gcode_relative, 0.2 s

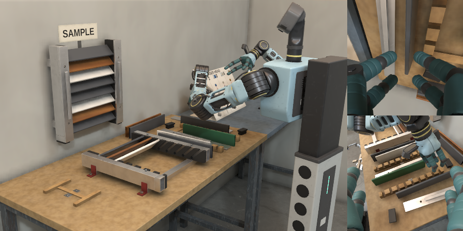R 468 -151 322, 5 88 -48, 98 -13 -13, 112, tips 19 -66 131, 19 66 131, -19 66 131, -19 -66 131. L 588 24 133, 33 -20 -92, -22 93 -28, 20, tips 19 18 131, 19 -18 131, -19 -18 131, -19 18 131. Base. Camera -804 1476 694, 70 -65 -29, -68 -74 1

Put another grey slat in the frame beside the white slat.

T2 G91 G1 X7.3 Y-3.9 Z-19.5 A0.0 B0.0 C0.0 S20.1
